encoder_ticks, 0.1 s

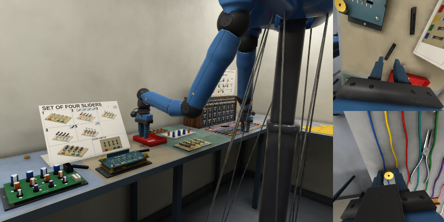R joints 88 25 60 0 -85 -158, 99 -717 13, 1 0 -100, 94 -35 1, 33. L joints -16 21 82 0 -103 -88, 542 81 95, 0 0 -100, 97 -25 0, 30. Torso joints 798. Base. Camera -66 1024 408, 44 -88 -15, -89 -45 2
3050,2334,2733,2053,1078,252,33,1864,2286,2975,2050,880,1042,30,798,0,0,2048

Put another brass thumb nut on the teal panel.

3049,2334,2734,2053,1077,252,0,1864,2286,2975,2050,880,1042,30,798,0,0,2048
